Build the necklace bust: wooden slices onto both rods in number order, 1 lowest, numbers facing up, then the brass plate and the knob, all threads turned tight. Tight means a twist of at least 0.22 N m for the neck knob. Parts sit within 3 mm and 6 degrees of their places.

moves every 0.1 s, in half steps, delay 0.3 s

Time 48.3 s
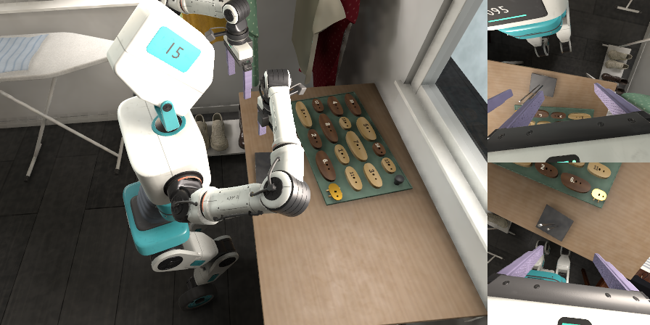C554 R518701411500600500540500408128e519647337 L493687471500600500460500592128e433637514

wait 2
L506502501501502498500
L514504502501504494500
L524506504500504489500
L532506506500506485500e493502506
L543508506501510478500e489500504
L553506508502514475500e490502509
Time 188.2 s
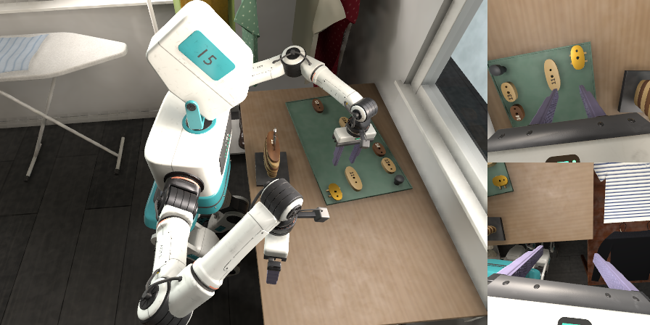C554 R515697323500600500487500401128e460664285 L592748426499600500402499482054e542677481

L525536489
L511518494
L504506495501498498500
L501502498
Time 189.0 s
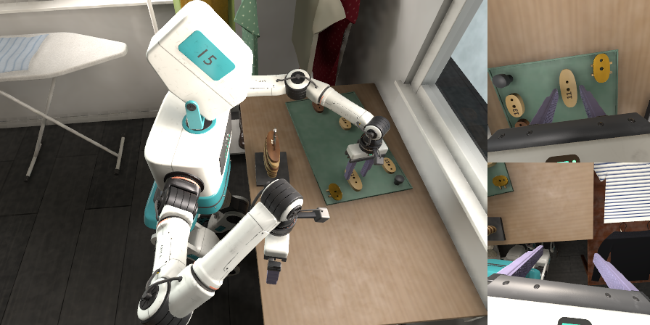C554 R515697323500600500487500401128e460664285 L602759422500600500402500480054e543686469

L501518498500502500500
L501524498
L500522500
L500518500
L500516500
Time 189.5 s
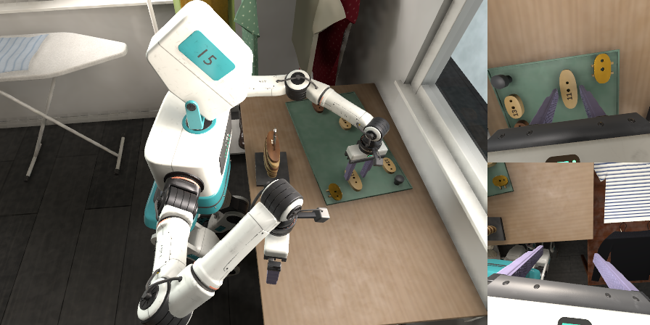C554 R515697323500600500487500401128e460664285 L602761422499600500402499480054e544687469

L500510500
hold
hold
L500500500500500500476
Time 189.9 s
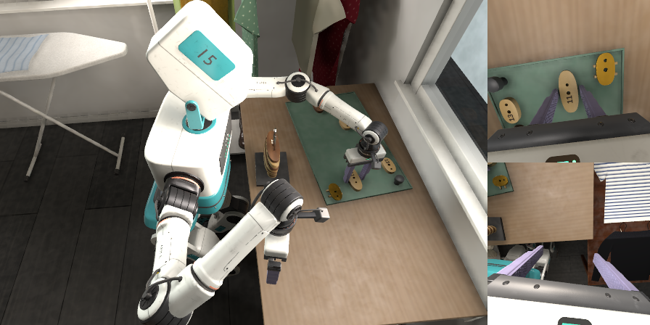C554 R515697323500600500487500401128e460664285 L602765422500600500402500480054e544689469

hold
hold
hold
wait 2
L500490500
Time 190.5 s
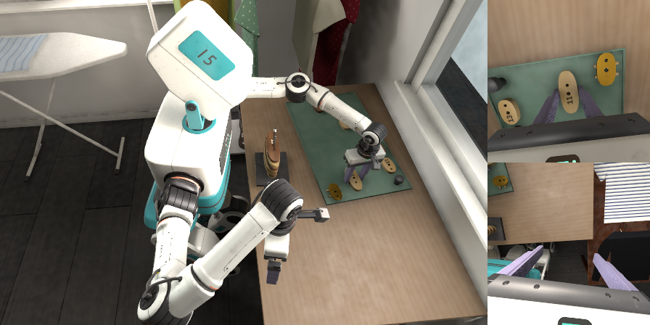C554 R515697323500600500487500401128e460664285 L602765422499600500402500480043e544689469

L500474500
L495452502
L482432505e493450525
L462424512500502500500
L437430518500506500500
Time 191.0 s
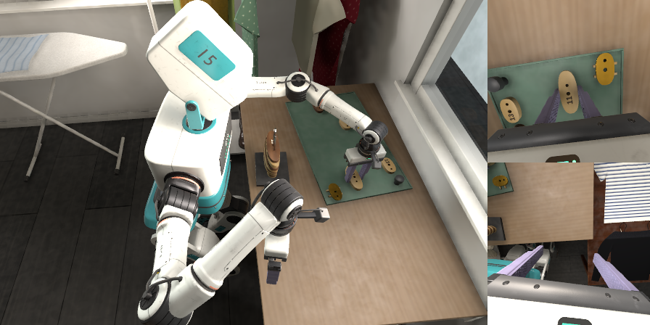C554 R515697323500600500487500401128e460664285 L602762422500600500402500480043e544686470

L420438521499508502500
L412442524499508502500
L412444524501506503500
L412444524501506503500
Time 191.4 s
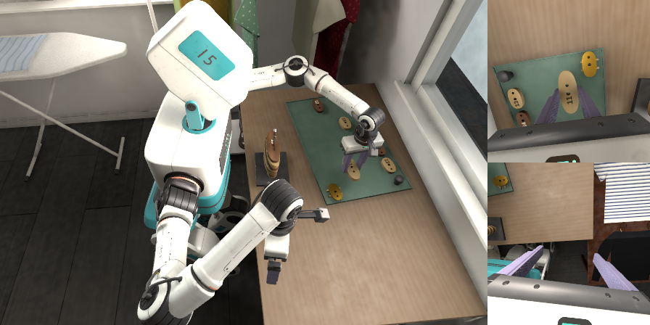C554 R515697323500600500487500401128e460664285 L589745426501600500401501484043e541673484

L412446524501506503500
L412446524500508504500
L412444524500508504500e467466544
L412444524501506503500
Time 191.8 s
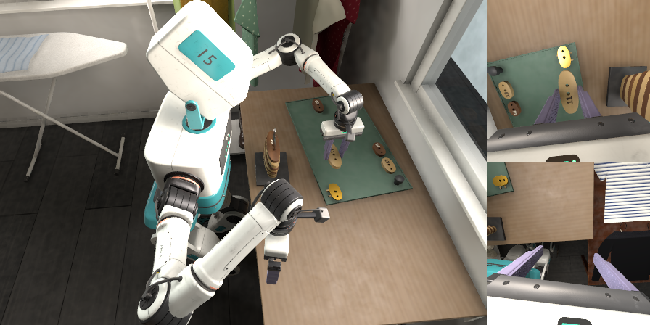C554 R515697323500600500487500401128e460664285 L570733431501600500401501489043e535665498

L413442523501506503500
L417438520501508503500
L425436517
L434434510499504502500
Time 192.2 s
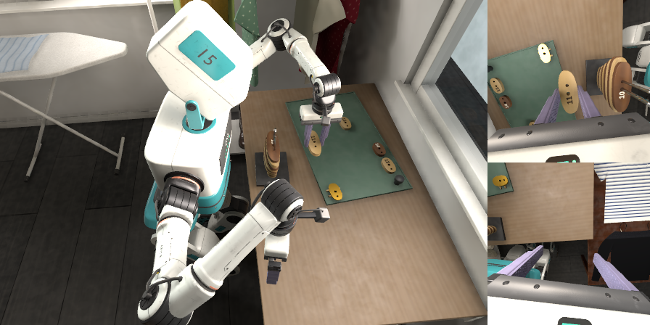C554 R515697323500600500487500401128e460664285 L551720436501600500400501494043e527658507

L449442506e474472508
L468456503
L482472501
hold
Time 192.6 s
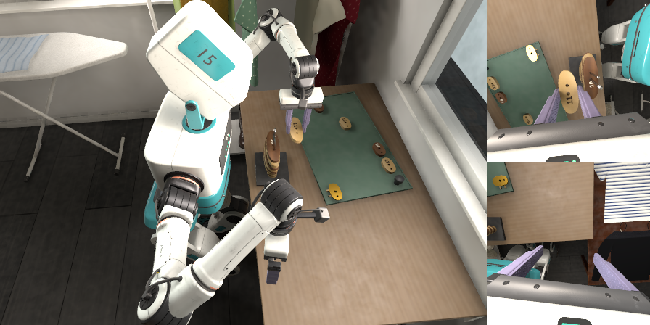C554 R515697323500600500487500401128e460664285 L538708439501600499400501497043e521652512

hold
hold
L500498500
hold
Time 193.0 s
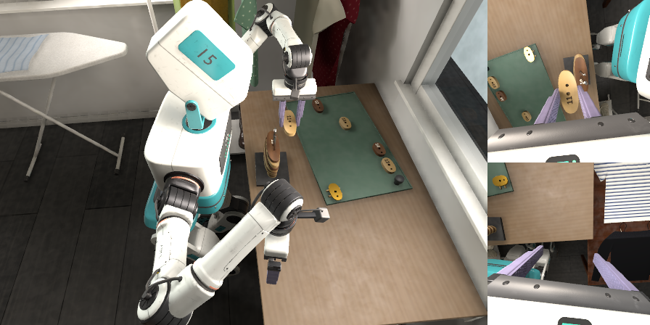C554 R515697323500600500487500401128e460664285 L535703439500600500400500497043e520650511

hold
hold
L485500495
L467500492
L453498488
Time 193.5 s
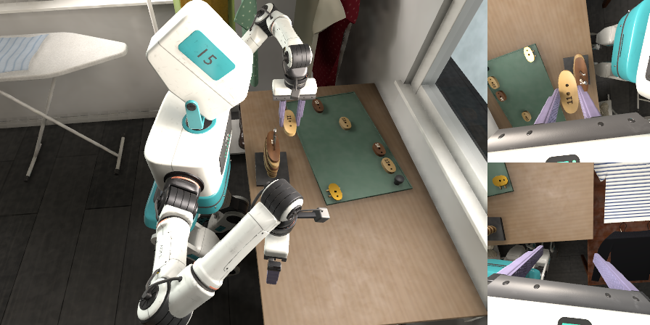C554 R515697323500600500487500401128e460664285 L535703439500600500400500497043e520650511

L448498488
L460504491
L478508495
L490514498
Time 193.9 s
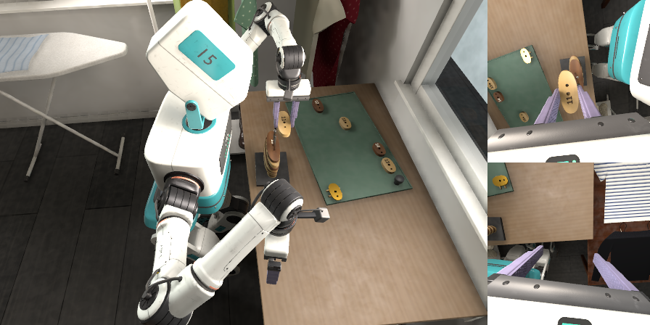C554 R515697323500600500487500401128e460664285 L527703437500600500400500497043e518648511

L496516498
L500520500e499500502
L500524500e499502502
L500530500
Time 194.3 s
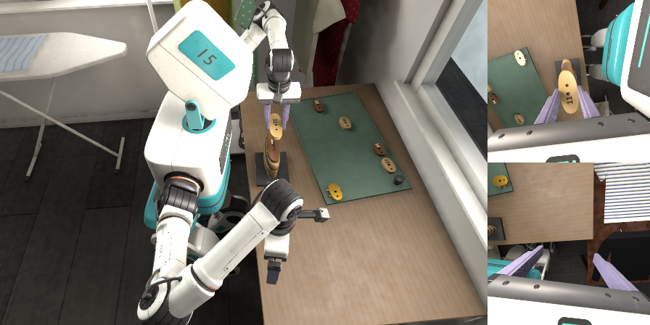C554 R515697323500600500487500401128e460664285 L523706436500600500400500497043e518648511

L502538501
L502552501
L500564500
L500560500
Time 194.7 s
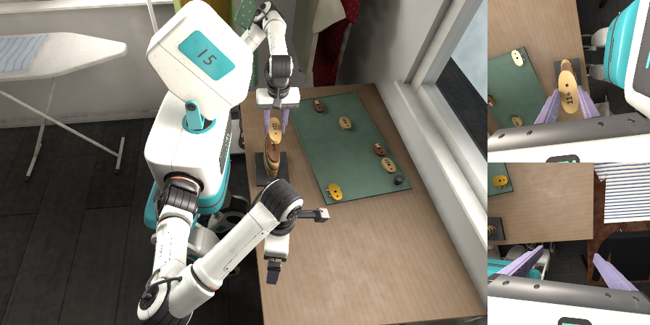C554 R515697323500600500487500401128e460664285 L523711436500600500400500497043e519650511

L500548500
L500532500
L500520500500500500513
L500510500e499496497
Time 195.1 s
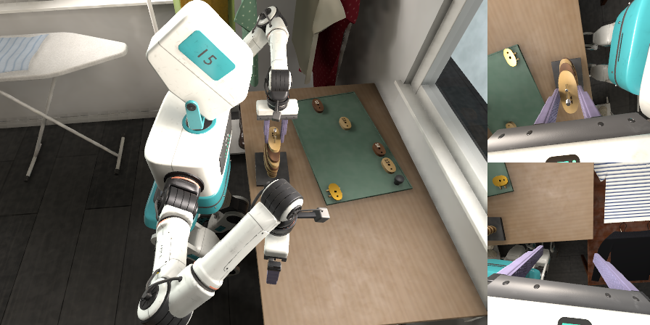C554 R515697323500600500487500401128e460664285 L523725436500600500400500497043e523654511

hold
hold
hold
L500500500
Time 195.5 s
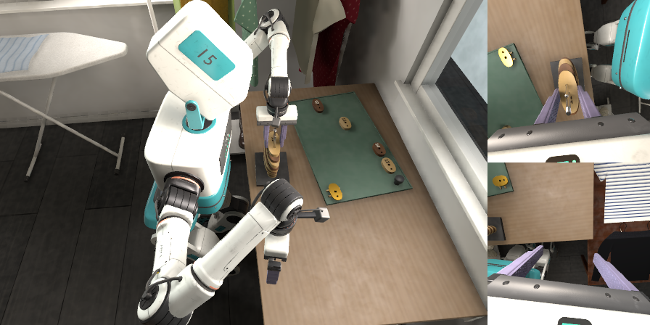C554 R515697323500600500487500401128e460664285 L523728436500600500400500497043e523655511

hold
hold
L500486511
L499472526
L500470550
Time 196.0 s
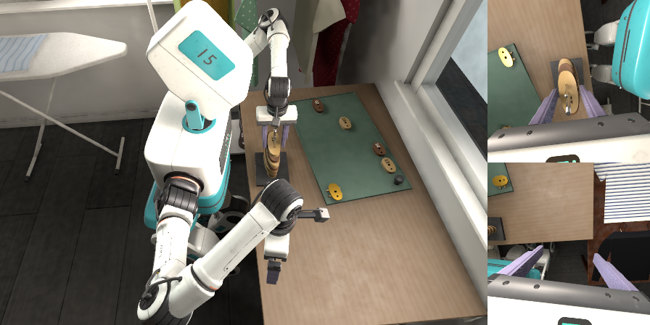C554 R515697323500600500487500401128e460664285 L523728436500600500400500497056e523655511

L505476572
L523488585500498500500
L543498589502494501500
L558510587503494499500e464544556
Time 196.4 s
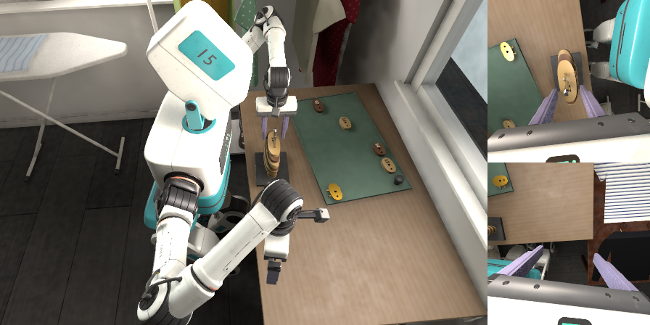C554 R515697323500600500487500401128e460664285 L523722446500600499400500497056e517657522

L564518583503494499500e466540546
L564524581503494499500
L564530581502494501500
L565534579503494499500
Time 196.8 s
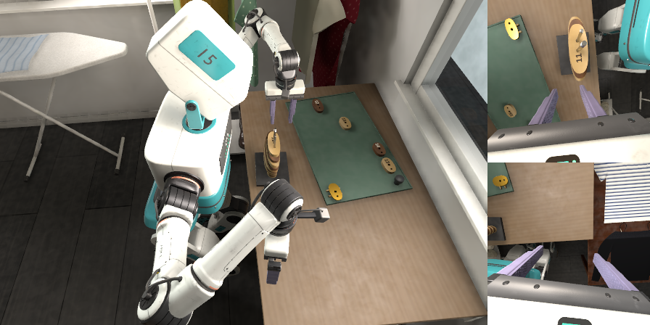C554 R515697323500600500487500401128e460664285 L534723465500600499400500493056e509667535

L563536579503496499500
L563538579503496499500
L563540579501494498500
L564540577501494498500e492516508
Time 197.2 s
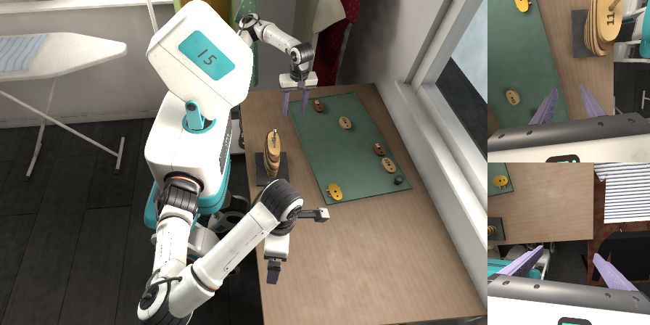C554 R515697323500600500487500401128e460664285 L548730482499600499401499489056e504677541

L563540579503494499497e496510505
L566538578503494499500e502508501
L563540579501494498500
L564542577502494496500
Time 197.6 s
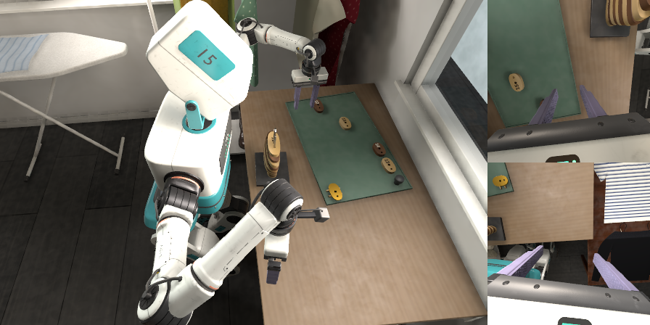C554 R515697323500600500487500401128e460664285 L561738499499600499401499485056e502681543

L561546575
L552552565503496499500
L541558551
L528550535
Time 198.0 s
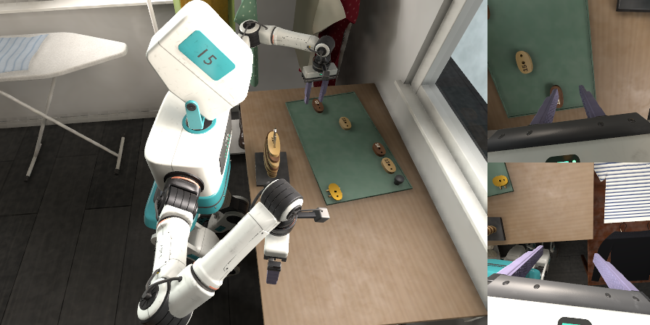C554 R515697323500600500487500401128e460664285 L574747515500600499402499481053e505683542

L518536519
L509520509
hold
hold
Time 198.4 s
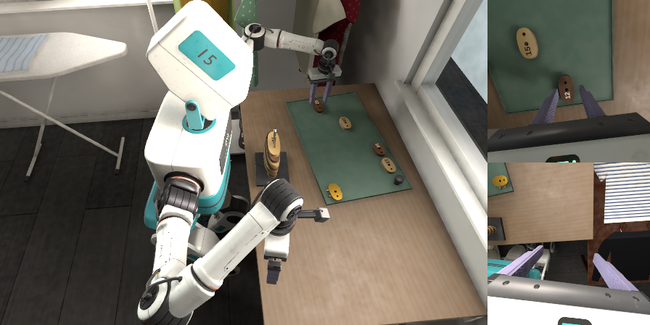C554 R515697323500600500487500401128e460664285 L581758523499600500402499480053e508686541

hold
hold
L502510501
L502518501
L502522501
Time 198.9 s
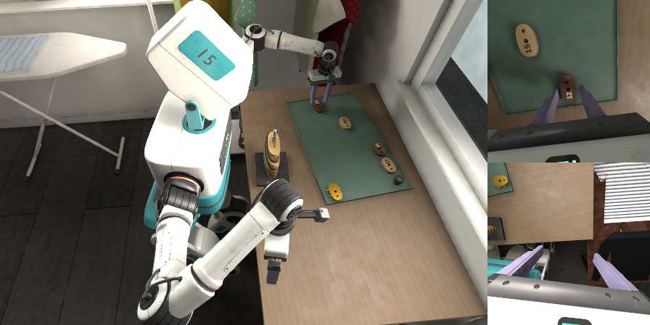C554 R515697323500600500487500401128e460664285 L581759524500600500402500480053e508686541

L502522501
L500520500
L500516500
L500508500
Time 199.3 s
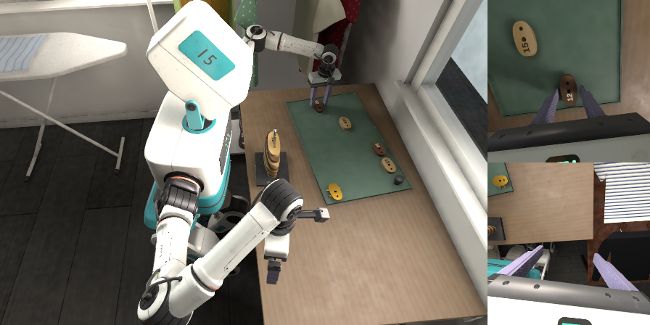C554 R515697323500600500487500401128e460664285 L582764524500600500402500480053e509687540

hold
hold
L500500500500500500476
hold
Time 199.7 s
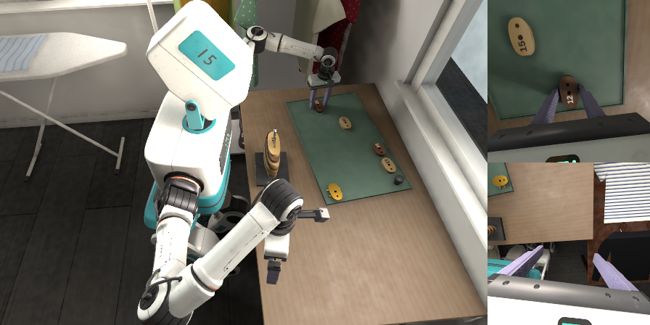C554 R515697323500600500487500401128e460664285 L582765524500600500402500480053e509688540

hold
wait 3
L501490498
L501474498
L494450493e493478501
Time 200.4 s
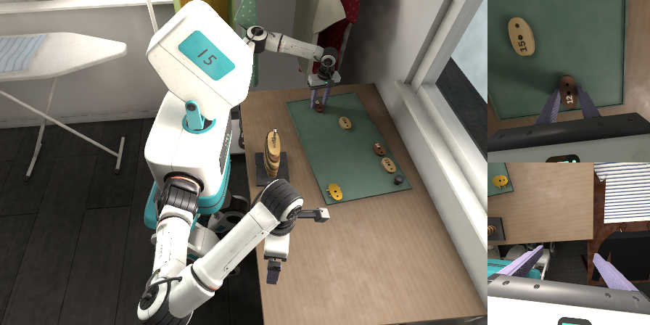C554 R515697323500600500487500401128e460664285 L582765524500600500402500480042e509688540

L488428484500496500500e487478505
L475422467500492500500e484478506
L459432445499486502500
L452442435499484502500
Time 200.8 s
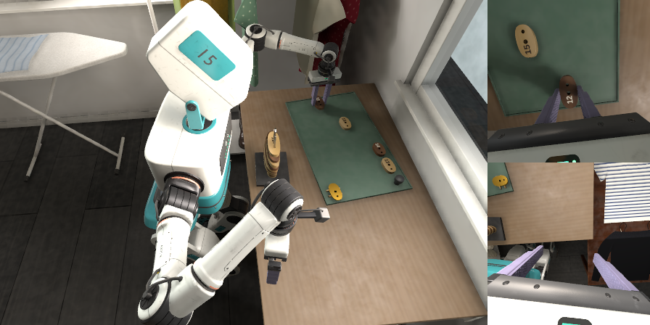C554 R515697323500600500487500401128e460664285 L580755522501600500402501479042e507684541

L454450436499484502500
L462462448499488502500
L475474463499492502500
L486486478499494502500
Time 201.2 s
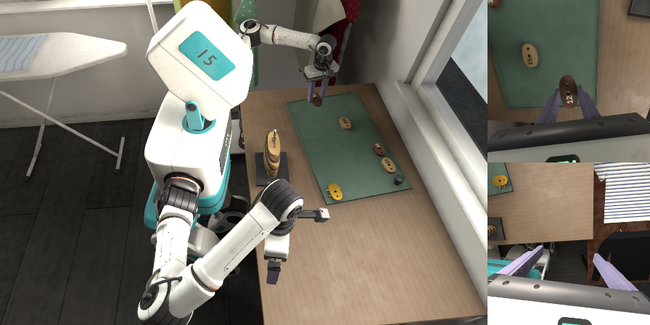C554 R515697323500600500487500401128e460664285 L570741508501600500406501467042e504681543

L493494490
hold
hold
hold
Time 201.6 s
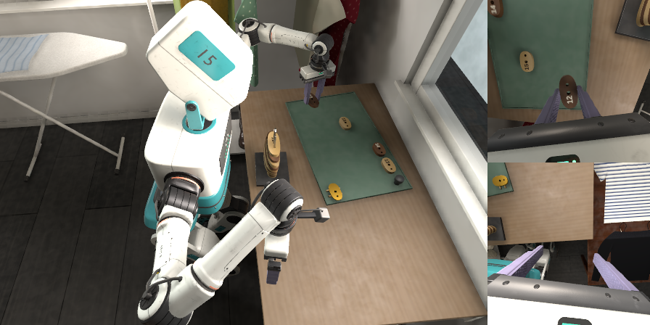C554 R515697323500600500487500401128e460664285 L567738504500600500407500464042e503680542

B500500497
B500500487
B500500474
R499500497 L501500498 B500500461
B500500450
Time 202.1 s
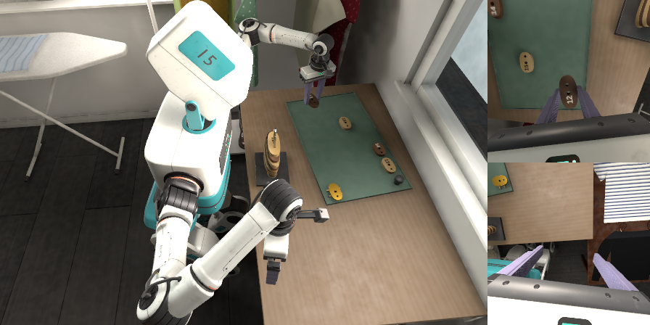C554 R512697321500600500484500401128e458664285 L570738501500600500406500466042e505680542

R498500499 L501498498 B500500441
L501498498 B500500433
B500500428
L501500498 B500500426
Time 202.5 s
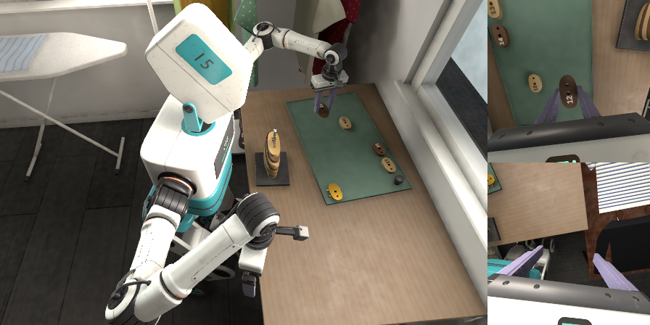C554 R499697313500600500471500404128e438664285 L580738484500600500402500479042e523680532

B500500426
B500500428
B500500434
B500500442
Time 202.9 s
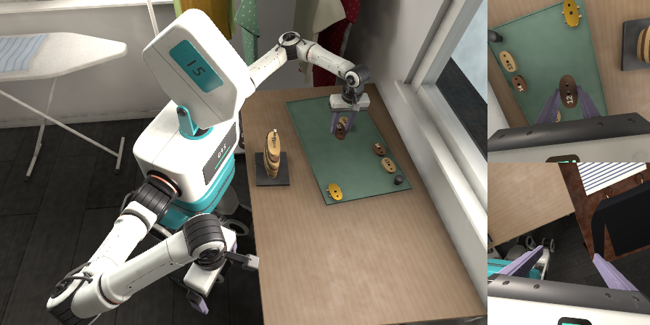C554 R474697304500600500451500413128e409664290 L591738452500600500400500501042e546680511

B500500451
L499500502 B500500462
L499500502498500499500 B500500475
R502500501 L501500503 B500500489
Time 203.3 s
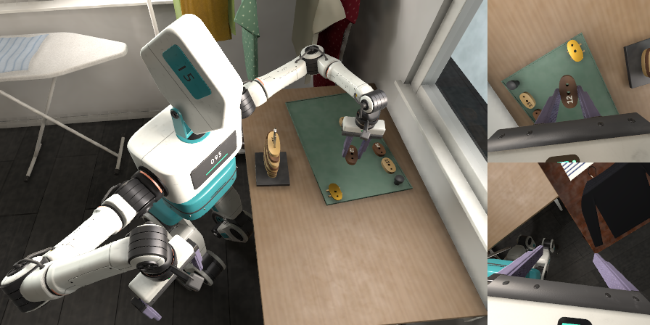C554 R452697301500600500435500424128e387664299 L595738423500600500402500521042e562680492

L501500503
L501500503 B500500499
B500500496
B500500494
